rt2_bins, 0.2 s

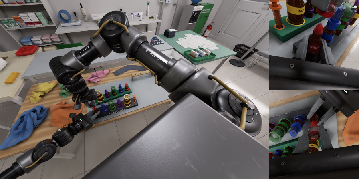R 493 9 139, 0 0 -100, 29 96 0, 24. L 491 13 51, 36 -88 -31, -92 -38 0, 27. Base. Head -36 51. Camera 112 -44 638, 51 -37 -78, -59 -81 0

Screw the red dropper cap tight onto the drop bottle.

0 129 129 122 128 128 128 224 128 128 128 128 128 128 216 128 128 128 128 128
